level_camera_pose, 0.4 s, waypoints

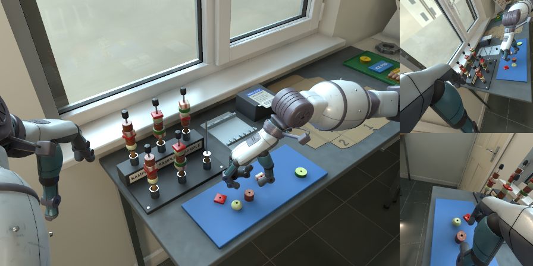R 115 725 664, 2 98 -17, -99 0 -11, 30, tips 24 23 135, 24 93 137, 8 55 92. L -256 459 445, 0 100 0, -15 0 -99, 119, tips 22 14 152, 30 -130 154, 6 -130 154. Base. Camera 1576, -2 62 78, 100 3 0
R529681416502598483401500489030t500500500i500500500m500500500 L436615361500600500485500401119t500500500i500500500m500500500 B500500500

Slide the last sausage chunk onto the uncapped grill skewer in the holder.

R530682414501595467400500497031
